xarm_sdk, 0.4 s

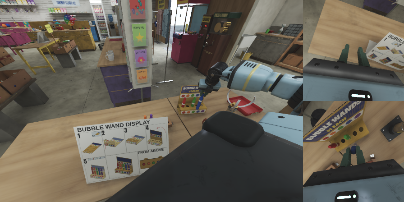R 393 -644 218, 21 -22 -95, -72 -69 0, 16. L 429 318 360, 59 -16 -79, -26 -97 1, 27. Base. Head -33 41. Camera 123 -46 638, 63 -41 -66, -55 -84 0
right.set_servo_cartesian([393.1, -644.0, 217.5, 179.8, -17.4, -46.2])
right.set_gripper_position(126)
left.set_servo_cartesian([428.5, 318.1, 359.5, 179.6, -37.7, -14.7])
left.set_gripper_position(209)
base.move(0.0, 0.0, 0.0)
head.move(-33.1, 41.0)

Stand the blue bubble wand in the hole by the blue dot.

right.set_servo_cartesian([427.4, -693.4, 215.8, 179.8, -17.8, -47.7])
right.set_gripper_position(2)
left.set_servo_cartesian([429.3, 318.0, 359.1, 179.6, -37.6, -14.7])
base.move(0.0, 0.1, 0.0)
